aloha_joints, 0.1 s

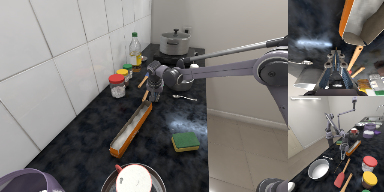R joints -17 42 117 -17 79 -121, 604 108 20, 26 -23 -94, 66 76 0, 2. Camera 78 441 501, 72 -36 -60, -44 -90 0
[-0.290, 0.735, 2.035, -0.303, 1.387, -2.109, 0.02]

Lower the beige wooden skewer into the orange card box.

[-0.290, 0.729, 2.025, -0.304, 1.389, -2.109, 0.00]
